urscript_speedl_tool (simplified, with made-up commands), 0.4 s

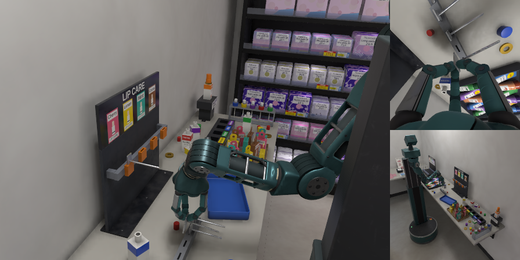R 2 574 706, -9 100 2, 22 4 -97, 0, tips 0 -6 152, 10 6 152, -6 3 151. Base. Camera 708, 2 41 91, 100 -5 0

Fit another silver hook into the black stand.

speedl(in_tool([-0.036, -0.093, -0.188, 0.00, 0.00, 0.00]), a=5)
rq_move(194)
set_thumb([0.000, 0.008, -0.005])
set_index([-0.005, -0.003, -0.010])
set_middle([0.005, -0.003, -0.008])
set_base([0.000, 0.000, 0.000])
